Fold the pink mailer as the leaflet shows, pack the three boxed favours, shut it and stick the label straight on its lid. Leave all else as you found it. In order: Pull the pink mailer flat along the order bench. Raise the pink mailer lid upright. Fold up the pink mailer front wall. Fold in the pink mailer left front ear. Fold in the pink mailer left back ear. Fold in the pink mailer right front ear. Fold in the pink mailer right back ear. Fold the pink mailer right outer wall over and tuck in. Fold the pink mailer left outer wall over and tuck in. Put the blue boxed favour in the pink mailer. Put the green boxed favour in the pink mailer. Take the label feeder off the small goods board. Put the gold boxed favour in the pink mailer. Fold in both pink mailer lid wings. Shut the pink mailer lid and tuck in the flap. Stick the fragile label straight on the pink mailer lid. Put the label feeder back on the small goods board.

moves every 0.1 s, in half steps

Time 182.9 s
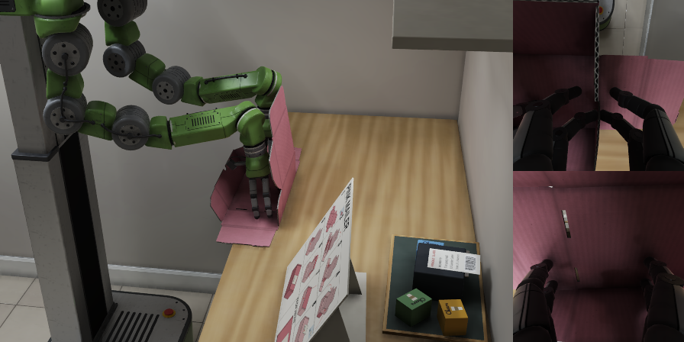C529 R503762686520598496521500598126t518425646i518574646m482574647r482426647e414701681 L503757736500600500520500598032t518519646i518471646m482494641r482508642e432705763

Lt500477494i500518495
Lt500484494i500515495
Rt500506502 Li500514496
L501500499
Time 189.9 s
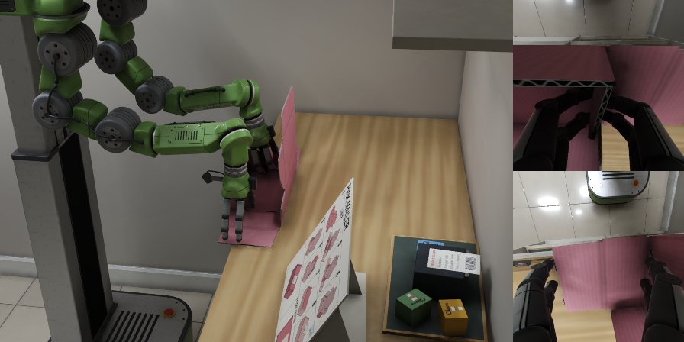C529 R483759654501600506524494597126t518426647i518575646m482574647r482426647e408698671 L505763733528596494521500598000t518500640i518487640m482496640r482510643e418714767

R520500402499520499500
R540500402499524501500
R563500418499520501500i500499500
R581500437497514500500
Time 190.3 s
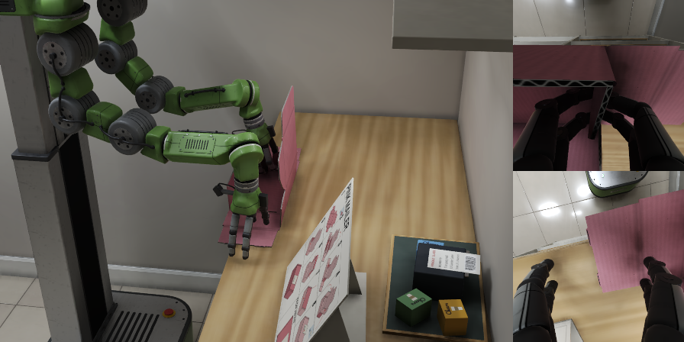C529 R492759635501600506537494593126t518426647i518574647m482574647r482426647e419695663 L505763733528596494521500598000t518500640i518487640m482496640r482510643e418714767

R598500458499508499500
R603500478
R579498517
R542498551
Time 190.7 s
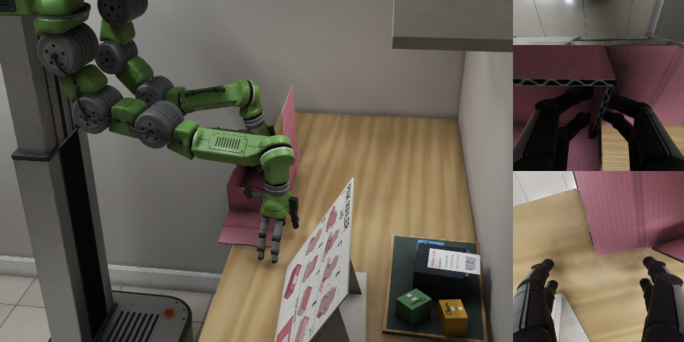C529 R510759634501600506539494592126t518426647i518574647m482574647r482426647e437688656 L505763733528596494521500598000t518500640i518487640m482496640r482510643e418714767

R504500565
R477500557e465528533 Le491506503
R451502544500504500500
R435502533500510500500
